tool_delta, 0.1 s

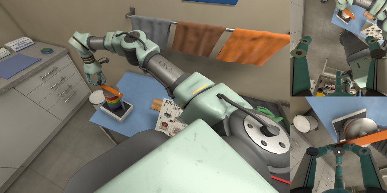R -283 463 473, 0 100 0, 17 0 -99, 26, tips 0 -20 147, 19 11 146, -18 11 146. L -298 -1 270, 0 100 0, 85 0 53, 142, tips 0 82 147, 71 -41 147, -71 -41 147. Base. Head -32 52. Camera 1531, 0 79 61, 100 0 0

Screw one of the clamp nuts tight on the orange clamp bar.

R500500499500500550485t500507497i493496497m507495497 L500500500 B500500500
